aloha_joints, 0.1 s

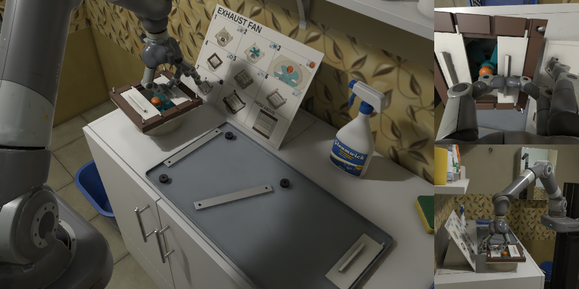R joints -31 43 -7 83 -12 61 19, 642 281 102, 5 -1 -100, 98 -21 5, 0, tips 0 -13 158, 30 95 177, 0 9 160, -30 95 176. Torso joints 782. Camera 26 -464 809, 53 47 -71, 65 -76 -2
[-0.545, 0.751, -0.126, 1.443, -0.216, 1.069, 0.334, 0.00, 0.000, -0.013, 0.158, 0.030, 0.095, 0.177, 0.000, 0.009, 0.160, -0.030, 0.095, 0.176, 0.782]

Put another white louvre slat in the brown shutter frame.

[-0.545, 0.757, -0.125, 1.441, -0.214, 1.065, 0.336, 0.00, 0.000, -0.015, 0.158, 0.030, 0.095, 0.177, 0.000, 0.010, 0.160, -0.030, 0.095, 0.176, 0.782]
